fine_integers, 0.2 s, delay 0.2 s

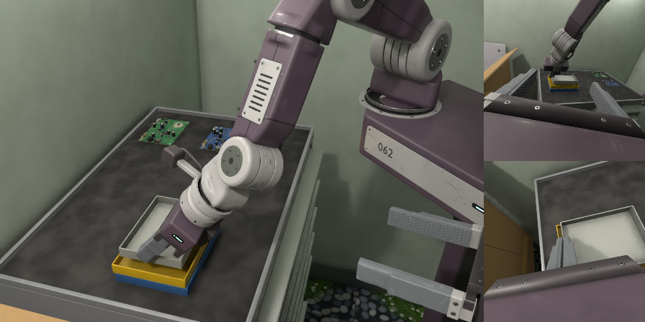R 565 -197 1029, 46 -47 -76, -70 -71 1, 1. L 347 78 1169, 49 -87 -7, -87 -49 -7, 110. Camera 695 357 1548, -41 -74 -54, -87 48 -1
56538,-19740,102863,25094,-10271,9280,141,34744,7754,116939,16202,-10269,15783,11000

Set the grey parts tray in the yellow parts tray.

56473,-19863,102372,25097,-10267,9266,0,34741,7732,116943,16200,-10283,15791,11000
